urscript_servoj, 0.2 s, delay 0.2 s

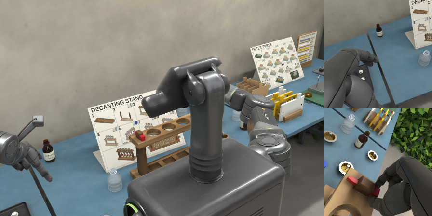R joints 81 46 -68 58 38 -104 93, 562 -527 236, -1 -2 -100, -2 -100 2, 6, tips 16 32 124, 16 61 125, 7 45 62, -10 43 56, -22 41 51. L joints 123 73 -108 120 90 -56 59, 438 230 348, 0 -42 -91, -100 -1 0, 96, tips 15 12 123, 24 -106 124, 6 -107 125, -10 -40 67, -21 -39 60. Torso joints 340. Base. Camera -397 347 910, 75 -48 -45, -56 -83 -4
servoj([1.4163, 0.8109, -1.1907, 1.0134, 0.6598, -1.8095, 1.6170]) # right
rq_move(239) # right
set_thumb([0.016, 0.032, 0.124]) # right
set_index([0.016, 0.061, 0.125]) # right
set_middle([0.007, 0.045, 0.062]) # right
set_ring([-0.010, 0.043, 0.056]) # right
set_little([-0.022, 0.041, 0.051]) # right
servoj([2.1549, 1.2732, -1.8833, 2.1007, 1.5716, -0.9722, 1.0382]) # left
rq_move(0) # left
set_thumb([0.015, 0.012, 0.123]) # left
set_index([0.024, -0.106, 0.124]) # left
set_middle([0.006, -0.107, 0.125]) # left
set_ring([-0.010, -0.040, 0.067]) # left
set_little([-0.021, -0.039, 0.060]) # left
set_torso([0.340])
set_base([0.000, 0.000, 0.0000])

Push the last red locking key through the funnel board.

rq_move(224) # right
set_thumb([0.016, 0.028, 0.124]) # right
set_index([0.016, 0.066, 0.126]) # right
set_middle([0.007, 0.044, 0.063]) # right
set_little([-0.021, 0.041, 0.052]) # right
set_index([0.023, -0.105, 0.124]) # left
set_middle([0.006, -0.106, 0.125]) # left
set_ring([-0.010, -0.040, 0.066]) # left
set_base([0.000, 0.000, -0.0002])
